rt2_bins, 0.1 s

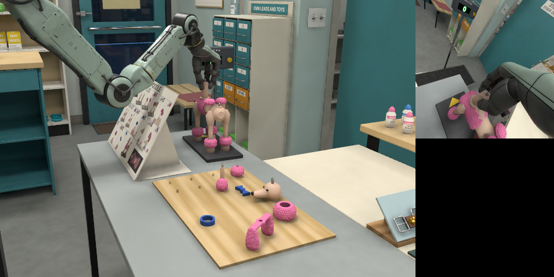R 675 308 1014, 2 0 -100, 82 57 1, 15, tips 19 38 148, 31 73 150, 8 72 150, -14 51 67. Camera 206 -1209 1327, 29 90 -32, 95 -30 0

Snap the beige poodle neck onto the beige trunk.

0 128 128 128 128 128 128 215 128 127 128 128 129 128 128 129 128 128 128 128
